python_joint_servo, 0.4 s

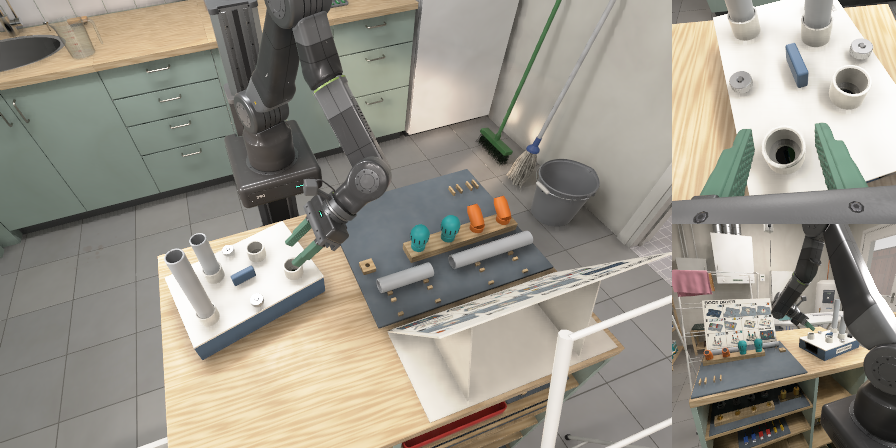R joints -19 42 93 -48 73 -44, 551 -45 135, -1 -75 -66, -100 1 0, 48. Torso joints 467. Base. Camera 1084 -108 800, -64 19 -74, 33 94 -5
arm.servo_j([-0.330, 0.737, 1.621, -0.832, 1.276, -0.771])
arm.gripper.move(0.048)
torso.move(0.467)
base.move(0.000, 0.000, 0.000)

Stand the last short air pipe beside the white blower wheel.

arm.servo_j([-0.348, 0.727, 1.494, -0.551, 1.188, -0.932])
